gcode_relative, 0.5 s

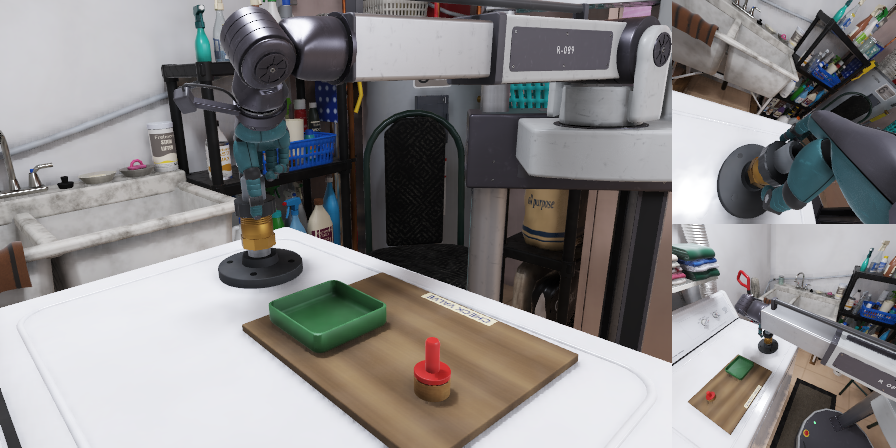R 440 -536 108, 1 -1 -100, -91 -40 -1, 66, tips 15 7 122, 24 88 123, 7 88 123, -8 31 78, -18 32 70. Camera 1085 -270 287, -93 -21 -30, -21 98 -4

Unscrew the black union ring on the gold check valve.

G91 G1 X-0.7 Y-0.6 Z-0.2 A-0.1 B-0.1 C1.4 S39.0
M100 (thumb) 0.1 4.9 0.1
M100 (index) -0.5 -10.5 0.1
M100 (middle) 0.0 -10.5 0.1
